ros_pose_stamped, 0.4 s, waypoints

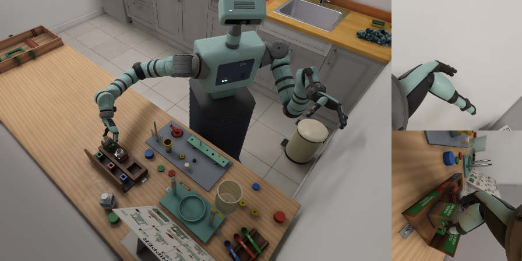R 167 -663 963, 31 -53 -79, 85 52 -1, 41, tips 13 11 105, 18 64 105, 4 65 105. L 589 59 1339, 68 -72 -13, -74 -67 -11, 81, tips 13 10 103, 18 -89 104, 3 -89 105. Base. Camera 930 -497 1896, -59 21 -78, 31 95 2
right_pose: {position: {x: 0.1675, y: -0.6627, z: 0.9628}, orientation: {x: 0.462, y: 0.826, z: -0.161, w: 0.280}}
right_gripper: {position: 0.0406}
right_thumb: {thumb_x: 0.0129, thumb_y: 0.0114, thumb_z: 0.1046}
right_index: {index_x: 0.0183, index_y: 0.0643, index_z: 0.1050}
right_middle: {middle_x: 0.0035, middle_y: 0.0647, middle_z: 0.1053}
left_pose: {position: {x: 0.5892, y: 0.0590, z: 1.3386}, orientation: {x: 0.672, y: -0.338, z: 0.618, w: 0.228}}
left_gripper: {position: 0.0806}
left_thumb: {thumb_x: 0.0127, thumb_y: 0.0103, thumb_z: 0.1033}
left_index: {index_x: 0.0178, index_y: -0.0890, index_z: 0.1043}
left_middle: {middle_x: 0.0034, middle_y: -0.0895, middle_z: 0.1053}
base: {forward: 0.0000, left: 0.0000, turn_left: 0.000}

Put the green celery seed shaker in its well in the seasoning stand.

right_pose: {position: {x: 0.1671, y: -0.6630, z: 0.9449}, orientation: {x: 0.462, y: 0.826, z: -0.161, w: 0.279}}
right_gripper: {position: 0.0256}
right_thumb: {thumb_x: 0.0140, thumb_y: 0.0329, thumb_z: 0.1005}
right_index: {index_x: 0.0178, index_y: 0.0510, index_z: 0.1022}
right_middle: {middle_x: 0.0036, middle_y: 0.0563, middle_z: 0.1034}
left_pose: {position: {x: 0.5894, y: 0.0590, z: 1.3386}, orientation: {x: 0.672, y: -0.338, z: 0.618, w: 0.228}}
base: {forward: 0.0000, left: 0.0001, turn_left: 0.000}
